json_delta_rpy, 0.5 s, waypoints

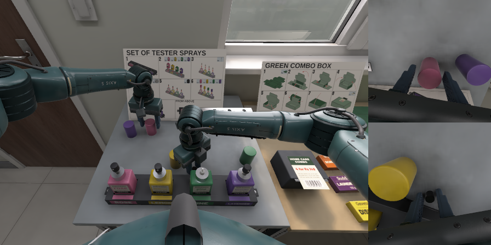R 391 -32 17, -9 -7 -99, 64 -77 0, 27. L 570 136 48, 0 -1 -100, 18 98 -1, 56. Base. Head 0 45. Camera 111 0 508, 71 0 -70, 0 -100 0

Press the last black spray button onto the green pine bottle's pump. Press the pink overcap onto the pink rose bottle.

{"right": {"position": {"x": 0.1, "y": -0.1, "z": 0.2}, "rotation": {"roll": 0.3, "pitch": 0.0, "yaw": 0.0}, "grip": 0.11}, "left": {"position": {"x": 0.0, "y": 0.1, "z": 0.2}, "grip": 0.34}, "base": {"forward": -0.2, "left": 0.0, "turn_left": 0.0}}
